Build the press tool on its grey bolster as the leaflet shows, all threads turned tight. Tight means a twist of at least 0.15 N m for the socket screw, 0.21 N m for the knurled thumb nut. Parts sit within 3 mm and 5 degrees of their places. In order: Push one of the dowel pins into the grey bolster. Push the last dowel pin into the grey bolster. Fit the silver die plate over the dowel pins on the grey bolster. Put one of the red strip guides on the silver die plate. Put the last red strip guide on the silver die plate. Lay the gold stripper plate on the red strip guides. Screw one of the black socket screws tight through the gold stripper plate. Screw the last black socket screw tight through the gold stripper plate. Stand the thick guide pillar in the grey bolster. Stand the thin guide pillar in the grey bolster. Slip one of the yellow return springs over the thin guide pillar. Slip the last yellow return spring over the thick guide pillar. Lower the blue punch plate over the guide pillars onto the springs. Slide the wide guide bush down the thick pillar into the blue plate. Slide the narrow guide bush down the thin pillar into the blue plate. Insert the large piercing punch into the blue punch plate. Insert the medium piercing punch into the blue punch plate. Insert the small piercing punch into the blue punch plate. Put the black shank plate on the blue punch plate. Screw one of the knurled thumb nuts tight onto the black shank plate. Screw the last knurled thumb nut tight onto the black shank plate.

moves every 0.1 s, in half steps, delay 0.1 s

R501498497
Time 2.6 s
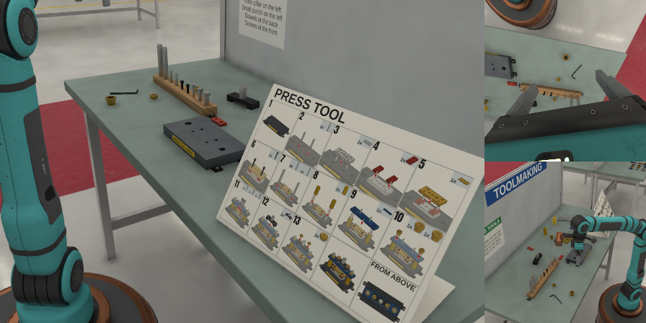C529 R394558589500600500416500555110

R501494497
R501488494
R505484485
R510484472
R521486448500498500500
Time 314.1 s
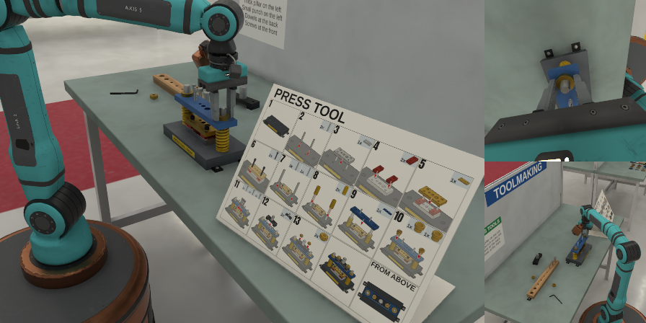C529 R493609502500600500417501444032

hold
hold
hold
hold
hold
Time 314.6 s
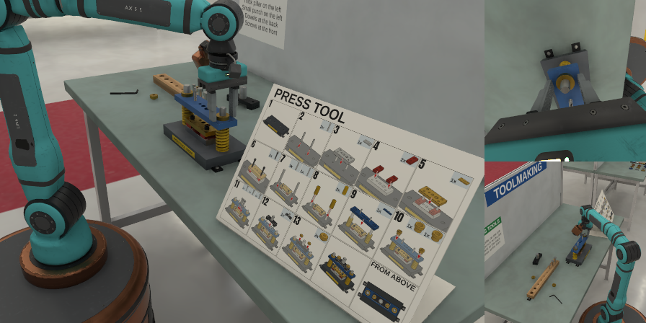C529 R493609502501600500417500444046

R498484499
R498470499
R497454498
R496444499
R494442508
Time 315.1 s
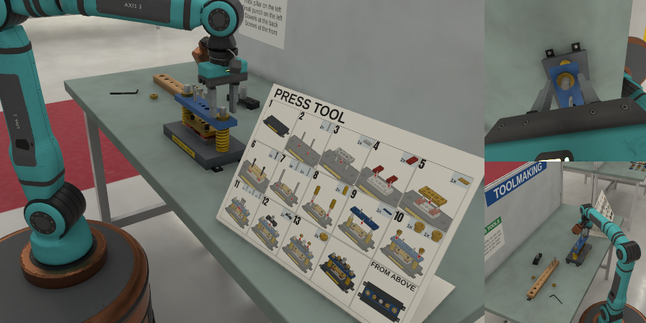C529 R493605502501600500417500444046

R494446520
R490460544
R483472571500500500492
R475486604
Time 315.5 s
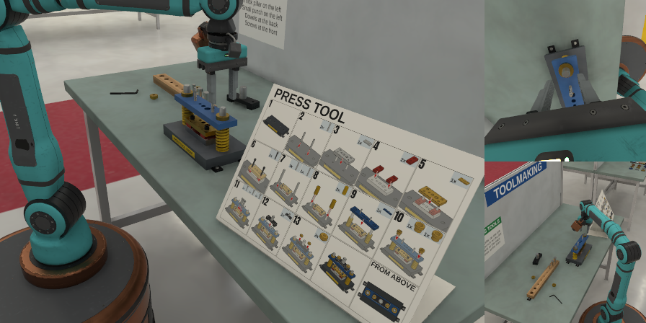C529 R493597505501600500417500444046

R469496631
R466510651
R465522662
R463534668
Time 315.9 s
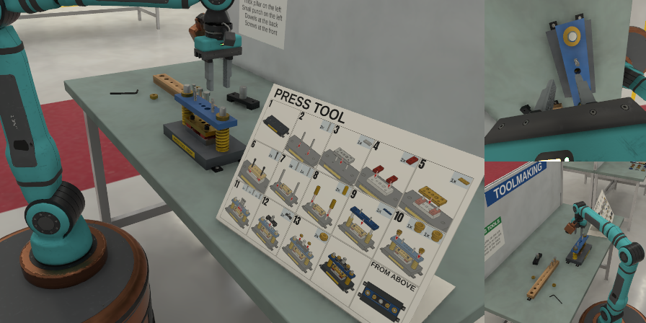C529 R489596523501600499417500444038

R461542672
R461548672
R462552670
R466554656
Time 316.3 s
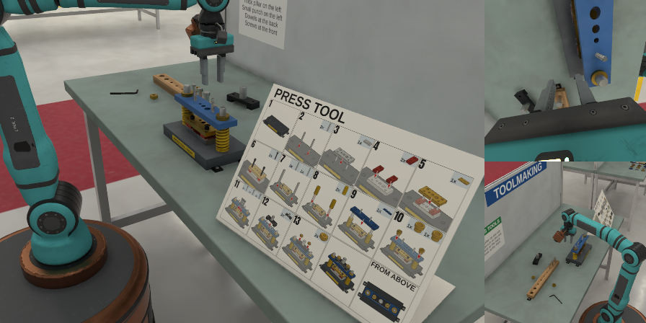C529 R484603550501600499417500444038

R469556638
R474556608
R479556580
R488552550
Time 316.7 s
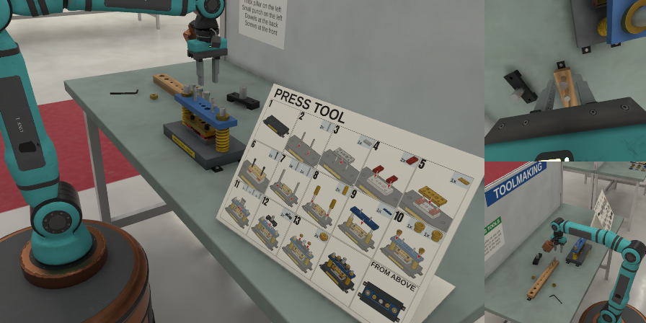C529 R479611573501600499417500444038

R492548526
R496540509
R498530503
R497518501
